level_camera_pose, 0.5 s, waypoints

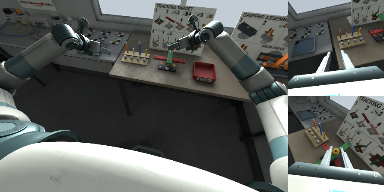R 178 411 636, -40 66 64, 85 0 52, 31. L -237 411 585, 23 70 67, 94 0 -33, 42. Base. Camera 560, 0 84 54, 100 0 0
R544603409460566564585500552031 L441603396523570567594500467042 B500500500

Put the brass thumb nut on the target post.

R544606409460566564585500552021
